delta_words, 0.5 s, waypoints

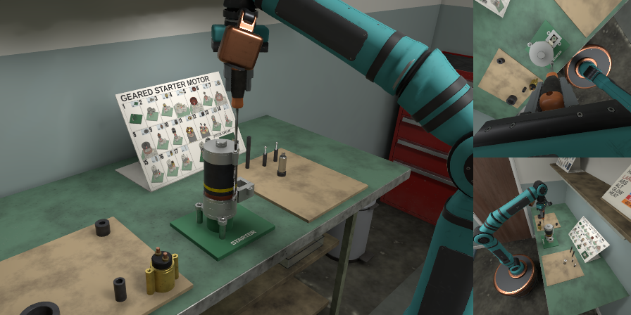R 12 257 885, 0 100 0, 99 0 14, 31. Base. Camera 654, 2 44 90, 100 -4 0

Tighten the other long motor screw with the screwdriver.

R down 6 ccw 5 close 10 B500500500
